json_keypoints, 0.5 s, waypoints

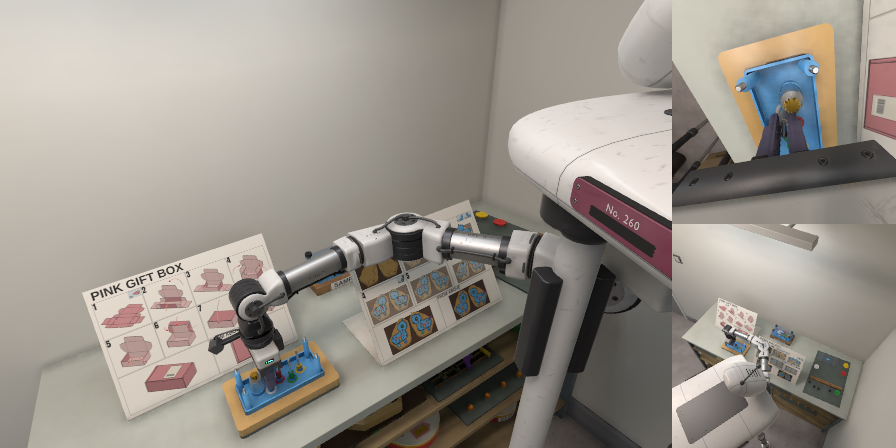R 308 631 57, 0 0 -100, 88 47 0, 11. Base. Camera -270 436 730, 89 2 -46, -3 -100 -9
{"arm": {"points": [308.4, 630.6, 177.2, 294.5, 623.3, 57.2, 322.1, 638.0, 57.2]}, "base": [0.0, 0.0, 0.000]}

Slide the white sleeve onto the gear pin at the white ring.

{"arm": {"points": [308.3, 630.6, 175.6, 289.7, 620.8, 55.6, 326.9, 640.6, 55.6]}}
